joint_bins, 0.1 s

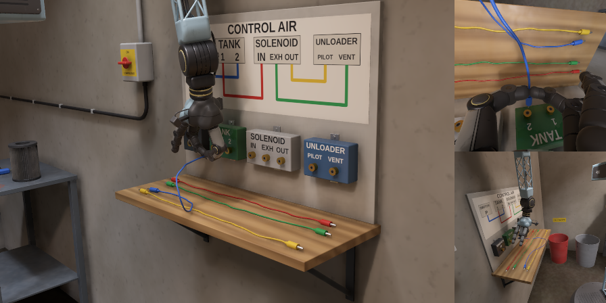R joints 14 64 -8 112 -66 -20 -20, 636 -168 123, 26 12 -96, 32 92 21, 0, tips 0 -13 158, 30 102 173, 0 8 161, -30 102 173. Torso joints 862. Camera -527 -886 433, 85 48 -21, 48 -88 -3

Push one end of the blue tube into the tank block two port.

131 128 131 126 122 131 134 0 128 128 128 128 128 128 128 128 128 128 128 128 128
